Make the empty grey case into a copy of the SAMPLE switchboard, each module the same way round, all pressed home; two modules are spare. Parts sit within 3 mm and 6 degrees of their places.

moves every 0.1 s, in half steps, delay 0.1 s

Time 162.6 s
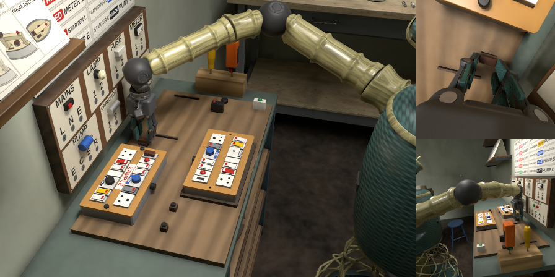C538 R447728548500600500404500526033e554653602

hold
hold
R501490497
R503478497
R511460485
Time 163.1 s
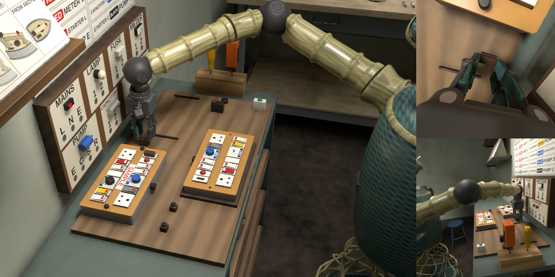C538 R447727548500600500404500526033e554652602

R525444469
R543434450e520460501
R560436433e522458500
R572454420e520458497
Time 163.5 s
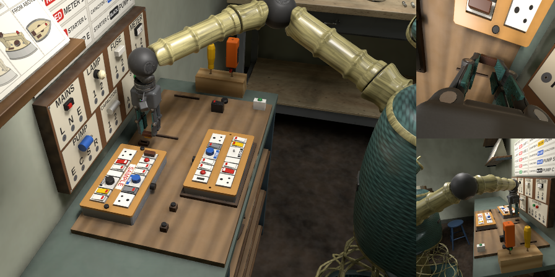C538 R454715540499600500403500526033e557646602

R578470411e518462496
R582484405e512470493
R584492405e508472488
R585498406e504472483
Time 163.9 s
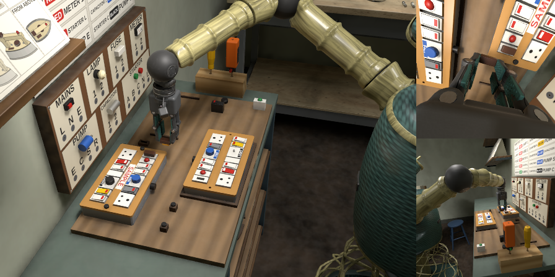C538 R471709521499600500403499526033e561637601

R584500405e501474480
R580502410e497476475
R571508420e495480476
R553518437e492490479
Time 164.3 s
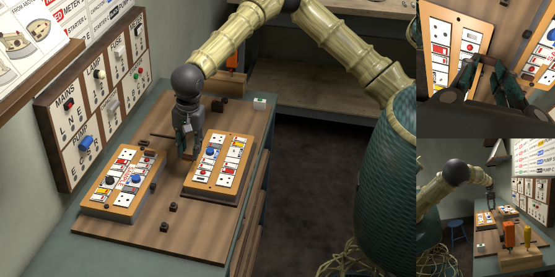C538 R489709502499600501404499526033e561631597

R537528456e488500485
R521530475
R509522490
R503512497
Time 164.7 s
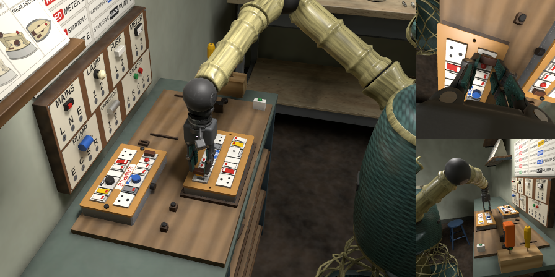C538 R495715494500600500404500526033e559629593

R500504500
hold
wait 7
R502502499
R503504501
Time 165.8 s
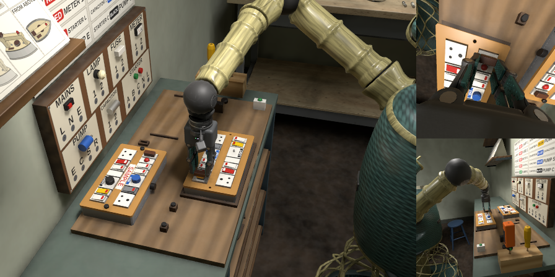C538 R496716494500600500404500526033e559630593

R503506501
R500506500
R499506498
R500504500
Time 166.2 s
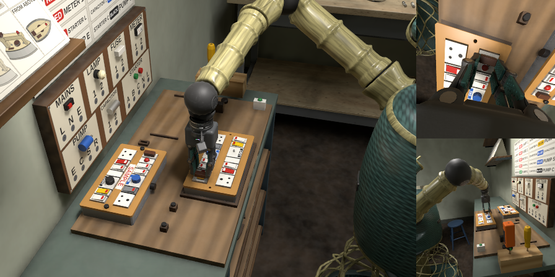C538 R496717494500600500404500526033e559630593

R500504500
R500506500
hold
hold
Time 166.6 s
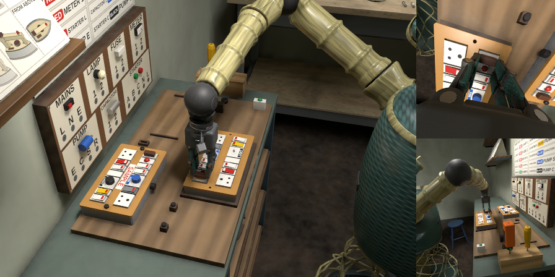C538 R496718494500600500404500526033e559631593

R500510500
R500516500
R500518500
R500520500
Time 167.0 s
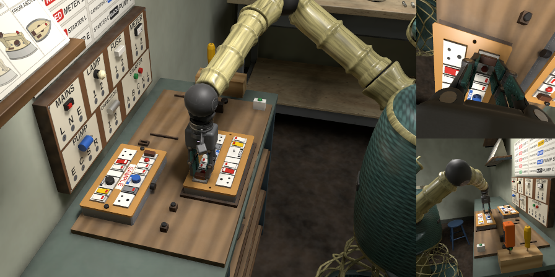C538 R496719494500600500404500526033e558631593

R500516500
R500516500
Re494512500
hold
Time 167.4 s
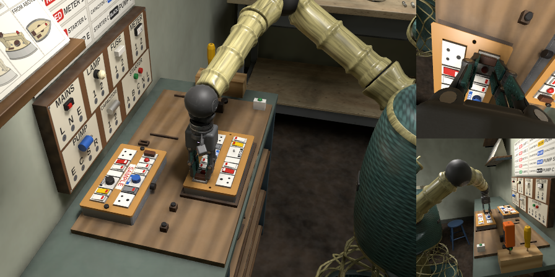C538 R496719494500600499404500526033e558631593

hold
hold
R500508500502500499510
R500502500502500499509
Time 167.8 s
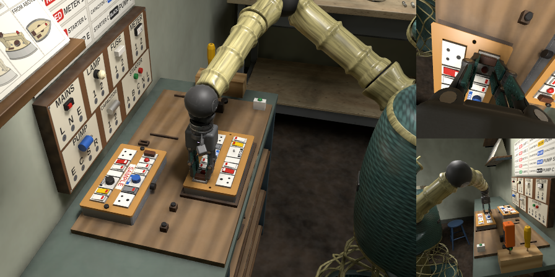C538 R496719494500600499404500526033e558632594

R500498500
hold
hold
hold
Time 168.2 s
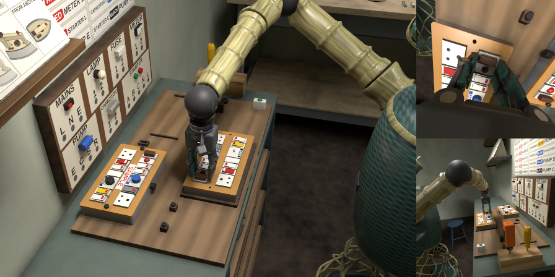C538 R496720495500600500404500526042e558632593

hold
hold
R499494498
R499488498
R500480500
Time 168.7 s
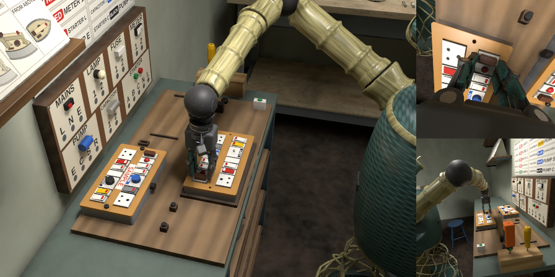C538 R496719494500600500404500526042e558631593

R499474498500500500484
R491474486
R478482470e482500475
R461492448e465508453
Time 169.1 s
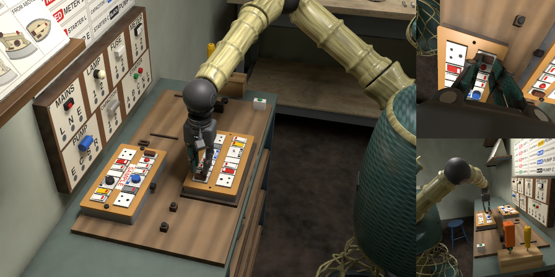C538 R494714493500600500404500526026e559629592

R447500432e453510432
R438506419e446514418
R436514415e446518413
R447522428e455520425
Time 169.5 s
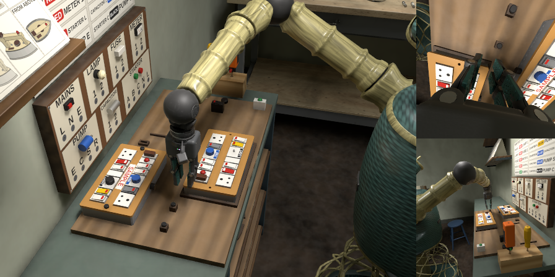C538 R481714475501600500403501526026e546632573

R461522446e466520444
R475518469
R487514483
R496508495
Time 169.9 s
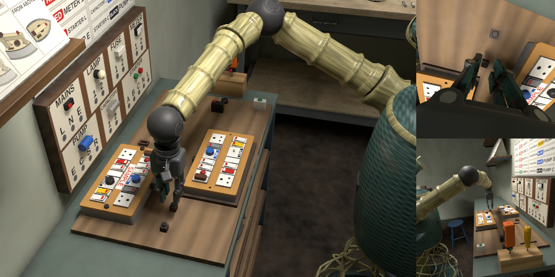C538 R475719467501600500404501526026e541636565

hold
hold
hold
hold
R502512499
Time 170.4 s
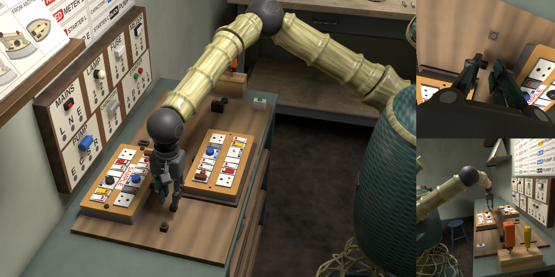C538 R475719467500600500404500526026e541636565

R502524499
R500532500
R498532501500498500500
R500526500e493516503
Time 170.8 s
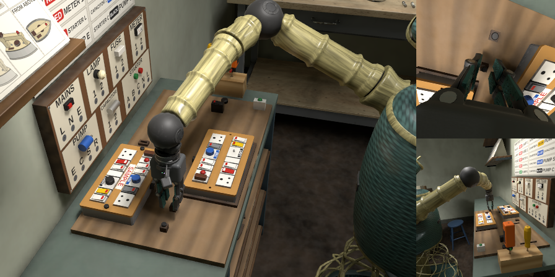C538 R475723467500600500404500526026e540637564

R500516500e495514504
R500508500
R502504499
R502502499500500500474
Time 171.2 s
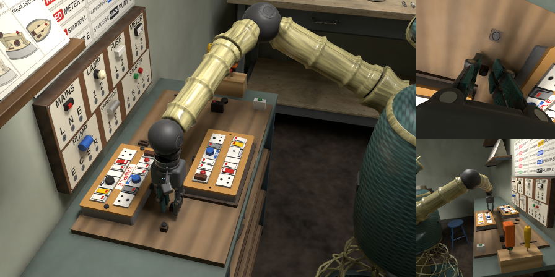C538 R475727467500600500403500525026e539640565

R500500500
hold
hold
hold
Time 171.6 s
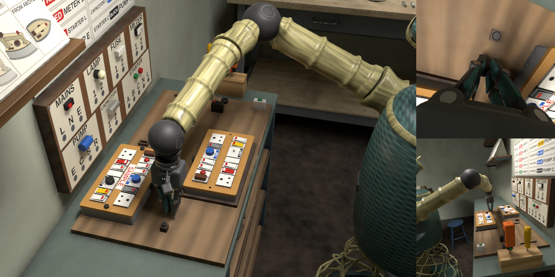C538 R475728467500600500403500525012e539640565

hold
R500490500
R500478500
R503460501
R510448503e514476508
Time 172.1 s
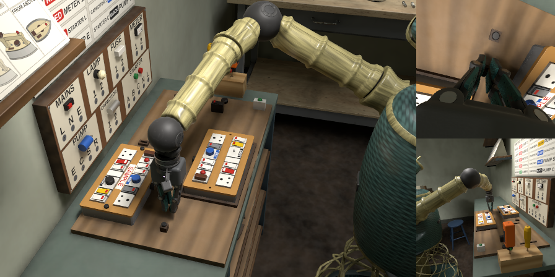C538 R475724467500600500403500525012e540639565

R525446510e520474520
R544456520
R569472530
R584486537e543472559
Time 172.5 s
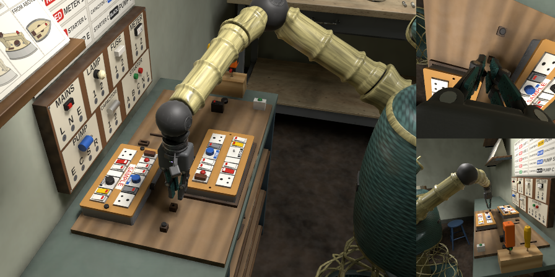C538 R482714470500600500403500525012e544633569

R582496536e538482556
R566504529499502498500e529488545
R543506518
R522506509
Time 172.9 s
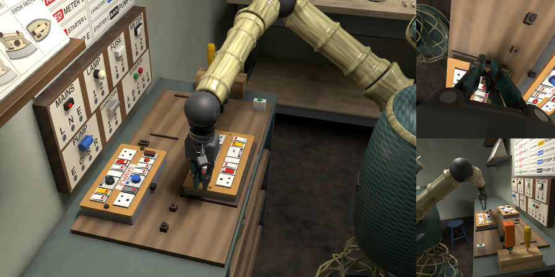C538 R498714477499600500404499526012e553627580

R510506503
hold
hold
hold
hold
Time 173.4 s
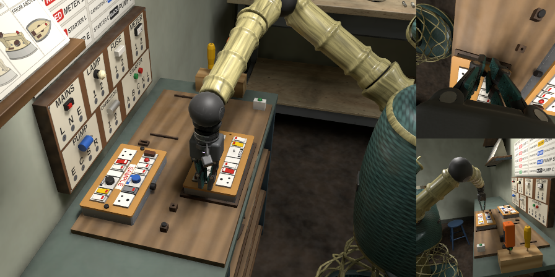C538 R500715478500600500404500526012e554627582

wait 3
R502502499
R505504502500498500500
R506506504
R505508502
R503510501
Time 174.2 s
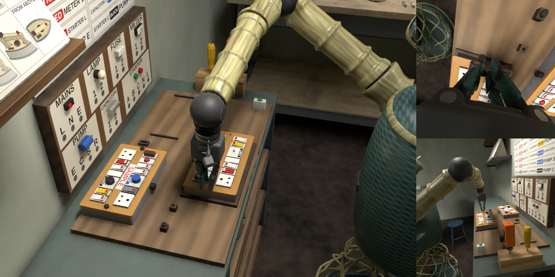C538 R500716479500600500403500525012e554627582

R500510500
R500510500
R500512500
R500512500
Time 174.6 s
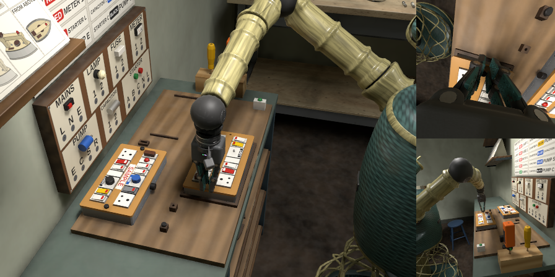C538 R501718479500600500403500526012e554628582

R500512500
R500510500e494510502
R502510499
R500500500
